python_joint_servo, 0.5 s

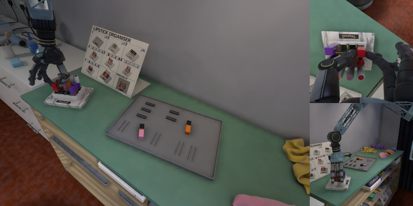R joints -1 56 34 100 144 -46 123, 620 284 100, -18 -2 -98, -34 94 4, 19, tips 0 -23 176, 30 94 176, 0 20 178, -30 103 174. Torso joints 645. Camera 224 -422 581, 70 30 -65, 45 -89 8
arm.servo_j([-0.011, 0.983, 0.598, 1.750, 2.516, -0.801, 2.146])
arm.gripper.move(0.019)
arm.move_thumb(0.000, -0.023, 0.176)
arm.move_index(0.030, 0.094, 0.176)
arm.move_middle(0.000, 0.020, 0.178)
arm.move_ring(-0.030, 0.103, 0.174)
torso.move(0.645)

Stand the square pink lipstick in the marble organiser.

arm.gripper.move(0.026)
arm.move_thumb(0.000, -0.026, 0.176)
arm.move_index(0.030, 0.108, 0.169)
arm.move_middle(0.000, 0.024, 0.178)
arm.move_ring(-0.030, 0.111, 0.168)
